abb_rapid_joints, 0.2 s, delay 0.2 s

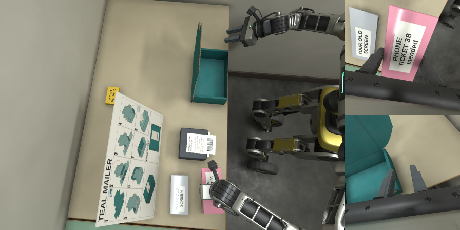R joints 28 36 -27 132 18 -96 44, 479 -209 139, 75 -4 -66, -5 -100 0, 32. L joints 112 74 -116 96 96 -85 -55, 422 420 113, 0 0 -100, -97 -25 0, 74. Torso joints 363. Base. Camera 581 426 1011, 5 -27 -96, -97 -23 1
T_ROB_R: MoveAbsJ [28.2,36.1,-27.0,131.7,17.7,-96.1,43.6], vmax, fine, tool0;
T_ROB_R: g_MoveTo 32.4;
T_ROB_L: MoveAbsJ [112.2,73.8,-116.0,96.2,95.5,-84.8,-54.8], vmax, fine, tool0;
T_ROB_L: g_MoveTo 73.9;
Set_torso [362.6];
Set_base [0.0,0.0,0.0];

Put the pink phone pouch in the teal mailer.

T_ROB_R: MoveAbsJ [28.4,36.0,-27.0,131.7,17.9,-96.3,43.6], vmax, fine, tool0;
T_ROB_L: MoveAbsJ [111.2,61.8,-115.5,101.8,98.2,-81.7,-39.4], vmax, fine, tool0;
T_ROB_L: g_MoveTo 71.8;
Set_torso [361.3];
Set_base [0.0,-0.1,0.0];
